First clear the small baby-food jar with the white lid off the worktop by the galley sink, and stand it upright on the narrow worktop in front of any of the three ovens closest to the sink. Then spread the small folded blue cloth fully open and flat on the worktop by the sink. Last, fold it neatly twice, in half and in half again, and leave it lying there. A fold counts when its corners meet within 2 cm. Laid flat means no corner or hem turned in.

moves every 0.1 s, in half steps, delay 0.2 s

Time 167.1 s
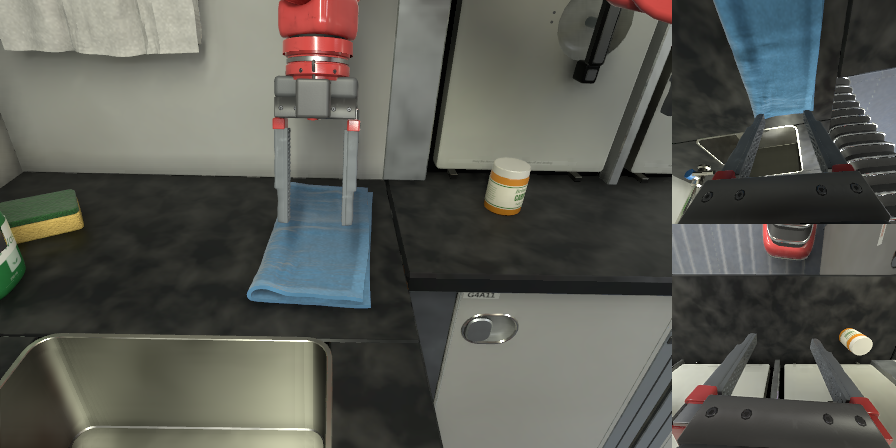C532 R613540380500600500400500509080e641478339 L499559358499596473600498492057e536490343

L561468602517500502500
L545478575513500501500
L526486543
hold
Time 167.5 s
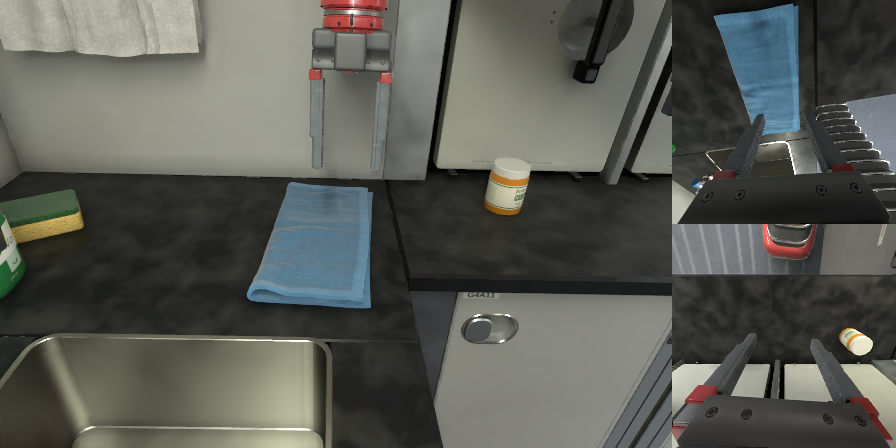C532 R614540380500600500400500509080e641478339 L508554374498599483600500491057e541485348

L506496507
hold
hold
hold
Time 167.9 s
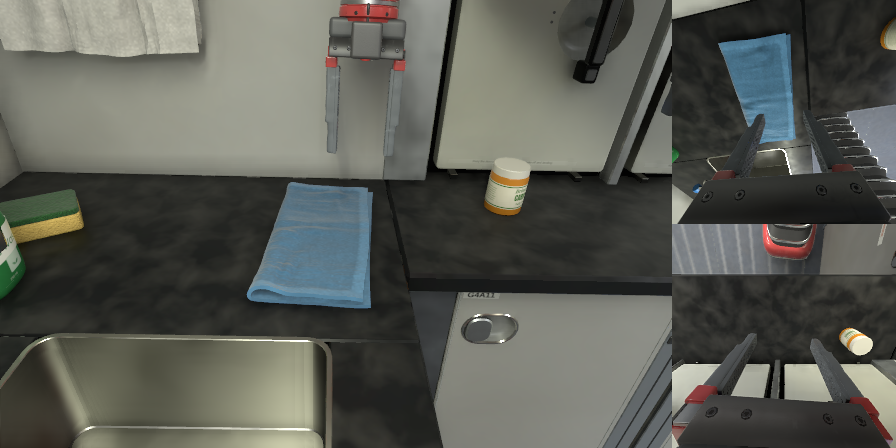C532 R613540380500600500400500509080e641478339 L509553377498599485600500491057e542484349

L501496498500500500474
hold
hold
hold
L501502498
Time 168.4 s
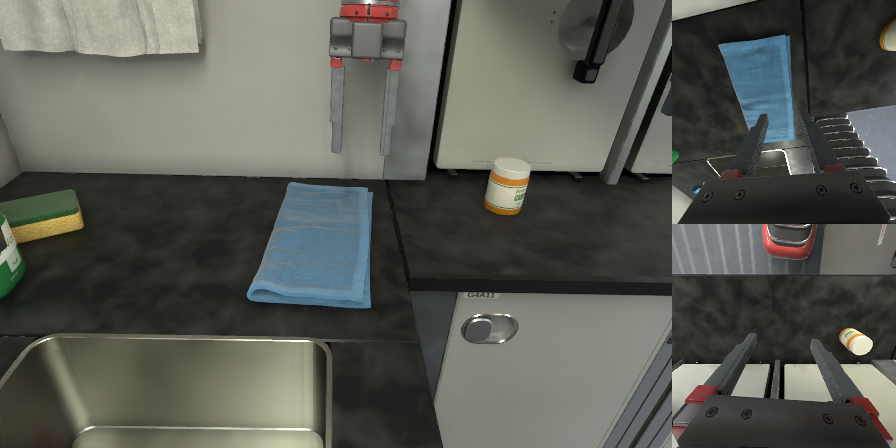C532 R613540380500600500400500509080e641478339 L509553377499599485600500492031e542484349

L503512495502500501500
L504532493
L506560490504500501500
L506584486504500501500e509554487
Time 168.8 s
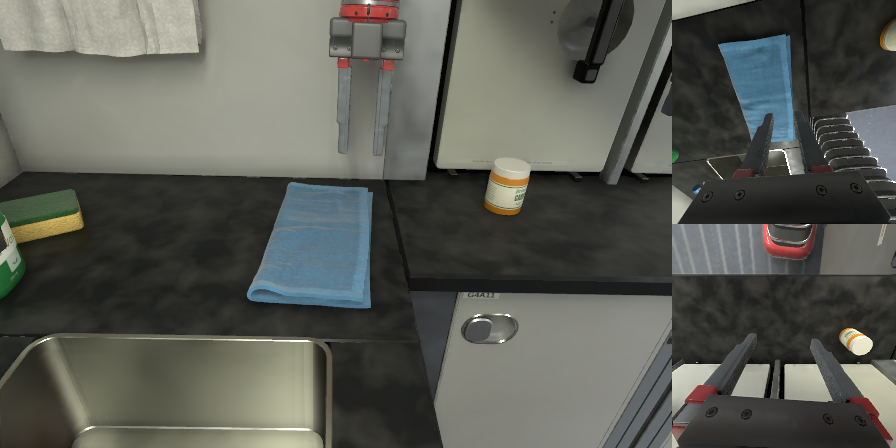C532 R613540380500600500400500509080e641478339 L510555377498599486600500491031e542485349

Re499506504 L506596484504502501500e511564487
Re499506504 L505596486e507564488
L501584489e502542491
L502570491502500501500e493510498
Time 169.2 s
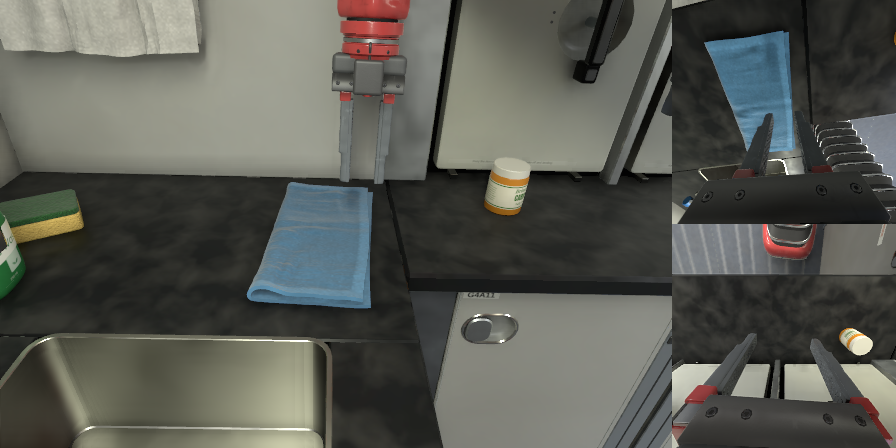C532 R614540380500600500400500509080e641478339 L510566376498599487600501491031e543493346

L503556495e492498502
L503540497e493498504
L505524496
L501512498
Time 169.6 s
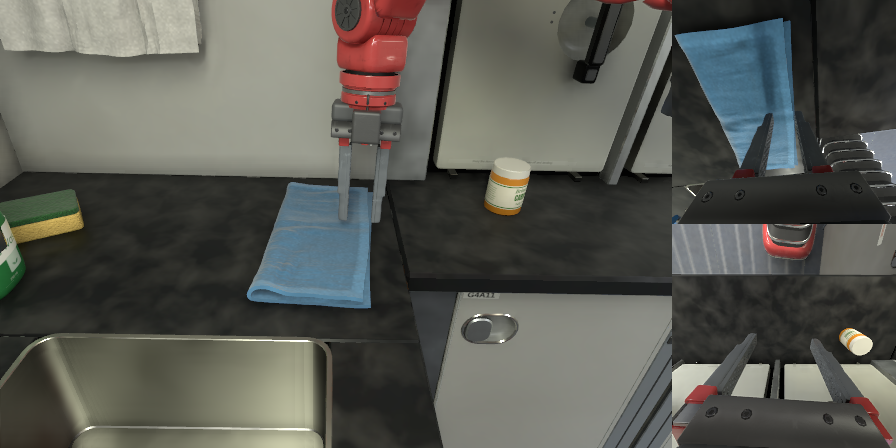C532 R613540380500600500400500509080e641479339 L511578375498599488600501491031e542495346

hold
hold
hold
R501498498 L501498498502500499497
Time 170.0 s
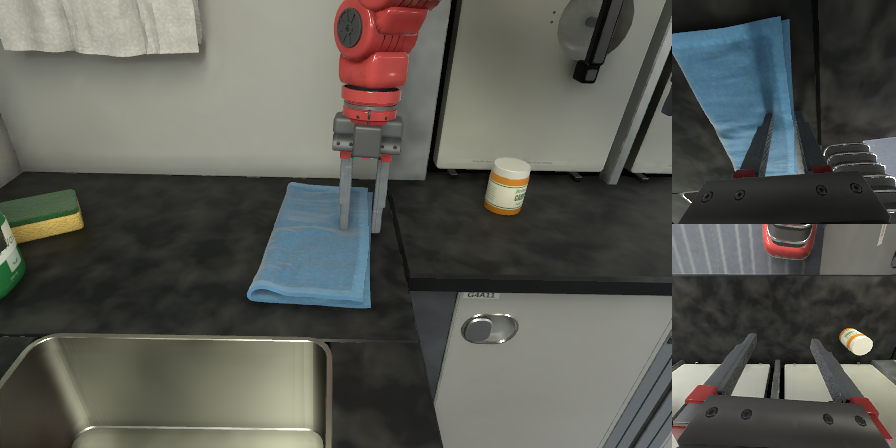C532 R614540380500600500400500509080e641478339 L511580375497599488600502491031e542495346

L501498498500500500496
hold
L501498496500500500496
L501498496500500500496
L501498498500500500496
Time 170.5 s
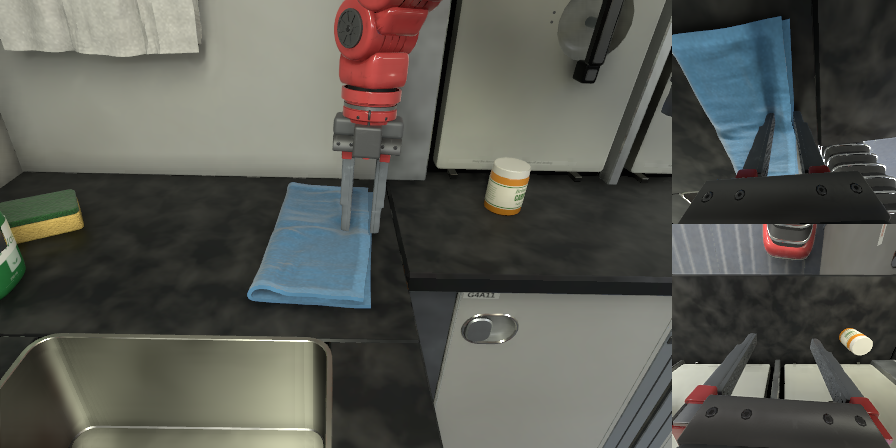C532 R614540380500600500400500509080e641478339 L511580375497599488600502491024e542495346

L501498498500500500496
L501498498500500500496
L501498498500500500496
L501498498500500500496
